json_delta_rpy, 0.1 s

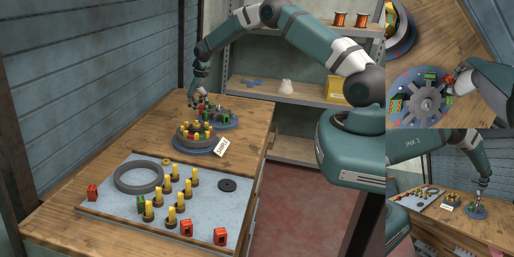R 568 -322 57, -53 -11 -84, 84 7 -54, 0, tips 18 43 120, 17 72 108, 6 43 75. Base. Camera 270 846 571, 25 -85 -46, -95 -30 3

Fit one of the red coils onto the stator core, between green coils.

{"arm": {"position": {"x": -3.0, "y": 0.0, "z": 0.0}, "thumb": {"thumb_x": -2.9, "thumb_y": -4.9, "thumb_z": 3.5}}}
